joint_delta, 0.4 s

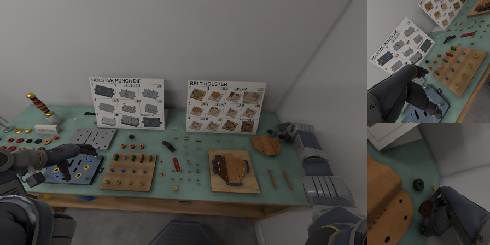R joints 45 56 -48 29 32 -33 -27, 631 -573 -2, 0 -42 -91, 100 -1 1, 26, tips 16 19 106, 16 77 107, 6 43 69, -10 40 61, -21 40 55. L joints 100 30 -48 110 62 -105 -46, 326 417 153, 0 0 -100, -91 41 0, 96, tips 15 12 123, 21 -106 124, 4 -106 125, -13 -107 122, -28 -104 102. Torso joints 627. Base. Head 3 48. Camera 111 4 666, 67 3 -74, 5 -100 0

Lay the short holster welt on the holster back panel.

R507500500518495484505485t501505499i501494499m500500496r500501498l500501497 B500500500 E501500
